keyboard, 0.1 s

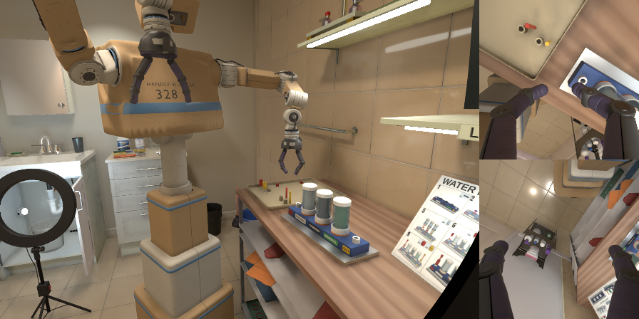R -191 -15 663, 0 100 0, 70 0 71, 126, tips 0 -74 146, 0 74 147. L 217 300 1089, 0 100 -1, 81 0 -58, 30, tips 0 24 145, 0 -22 146. Base. Camera 1286, 0 22 98, 100 2 0

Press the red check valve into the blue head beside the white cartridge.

L> a7 f6 w21 z5
